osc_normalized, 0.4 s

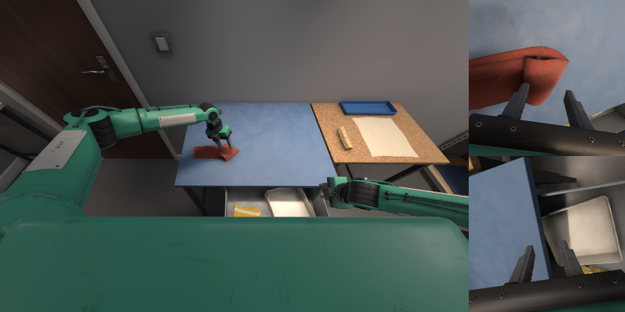R 359 -381 264, 39 1 -92, -92 -1 -39, 39. L 600 46 263, -10 -29 -95, -30 -90 31, 55. Base. Head 0 57. Camera 124 -2 908, 54 0 -84, 0 -100 0

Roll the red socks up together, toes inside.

[0.000, -0.002, -0.001, 0.000, 0.000, 0.000, 0.30, -0.078, -0.237, 0.075, 0.678, -0.231, -0.004, -0.13, 0.000, 0.000, 0.000, 0.000, 0.000]
